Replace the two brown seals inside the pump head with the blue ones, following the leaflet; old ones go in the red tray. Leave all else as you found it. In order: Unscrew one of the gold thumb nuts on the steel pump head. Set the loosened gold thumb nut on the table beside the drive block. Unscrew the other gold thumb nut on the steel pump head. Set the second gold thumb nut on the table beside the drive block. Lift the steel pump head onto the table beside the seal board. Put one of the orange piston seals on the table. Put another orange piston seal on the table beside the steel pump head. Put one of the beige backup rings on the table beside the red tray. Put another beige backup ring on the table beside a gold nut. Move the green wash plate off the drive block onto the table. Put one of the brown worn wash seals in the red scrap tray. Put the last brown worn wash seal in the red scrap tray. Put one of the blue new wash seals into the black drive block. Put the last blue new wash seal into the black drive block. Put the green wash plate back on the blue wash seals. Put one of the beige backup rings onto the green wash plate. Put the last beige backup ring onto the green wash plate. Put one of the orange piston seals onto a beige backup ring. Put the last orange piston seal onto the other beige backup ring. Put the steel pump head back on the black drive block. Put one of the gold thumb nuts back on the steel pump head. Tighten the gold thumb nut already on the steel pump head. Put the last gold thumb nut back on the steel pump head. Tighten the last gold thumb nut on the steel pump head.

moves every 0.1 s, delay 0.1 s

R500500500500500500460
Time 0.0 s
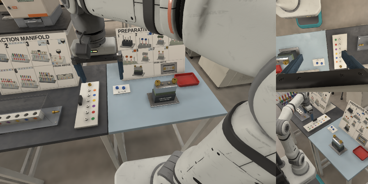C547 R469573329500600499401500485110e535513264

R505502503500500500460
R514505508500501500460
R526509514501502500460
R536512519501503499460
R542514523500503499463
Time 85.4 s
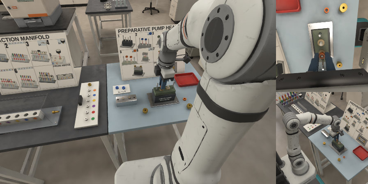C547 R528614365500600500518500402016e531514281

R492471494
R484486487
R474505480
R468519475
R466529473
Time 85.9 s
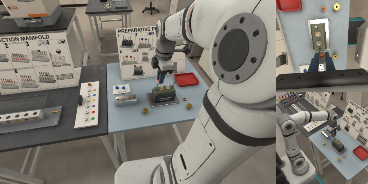C547 R520607359501600500518500402016e530513272

R466533473
R468537474
R470539475
R473542478
R476543481
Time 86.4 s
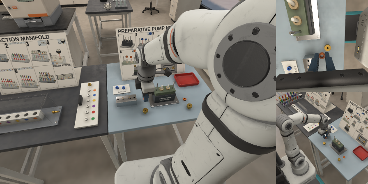C547 R503625345501600500518500402016e529514274

R483538487
R491531493
R497521497
R500513499
R500506500
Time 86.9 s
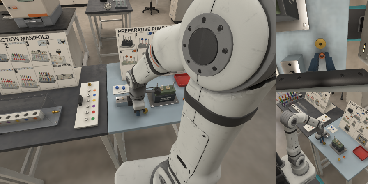C547 R497641340501600500518500402016e524515283

hold
hold
R500500500
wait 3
R500500500500500500510
hold
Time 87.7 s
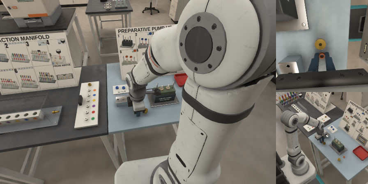C547 R497642340500600500518500402016e524515283

hold
hold
hold
R500493500
R501483500500500500503
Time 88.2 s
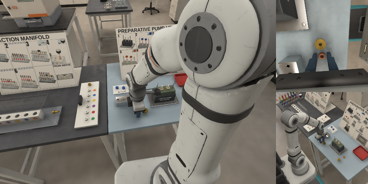C547 R497641340501600500518500402026e525515282

R503469502
R506458504
R513455509
R522457514
R529461520
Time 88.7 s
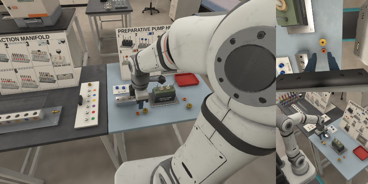C547 R503621344500600500518500402029e530513270

R533465522
R536470524
R538473525
R540478527
R541483528
